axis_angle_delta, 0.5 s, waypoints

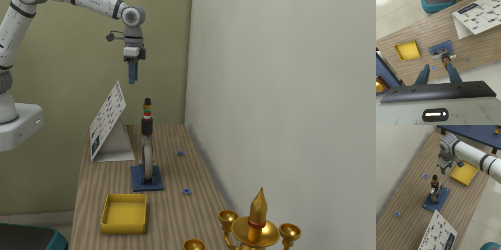R 624 -42 423, 0 0 -100, 0 100 0, 44. Camera 893 -1371 767, -4 93 -36, 100 7 6

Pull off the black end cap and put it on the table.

position: 4.8 3.7 -4.4; rotation: 0.95 -0.18 0.24 0.1
